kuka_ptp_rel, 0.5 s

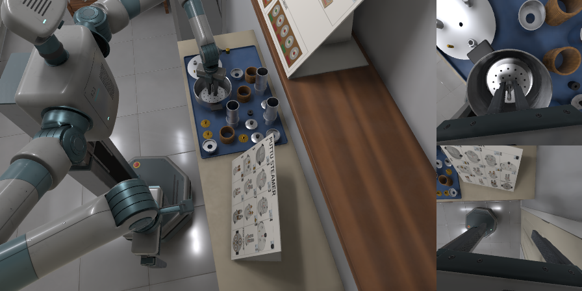R joints 12 119 4 121 -57 89 -151, 370 -475 474, 0 0 -100, 0 -100 0, 128. L joints 82 54 -113 120 -111 67 -37, 474 290 55, 0 0 -100, 95 -30 0, 21. Torso joints 854. Base. Camera 531 -618 1209, -3 47 -88, 100 -1 -4

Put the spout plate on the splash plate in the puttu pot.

L: PTP_REL {A1 1.30, A2 0.44, A3 0.53, A4 1.01, A5 1.31, A6 1.19, A7 -0.08}
L: GRIP(44.1)
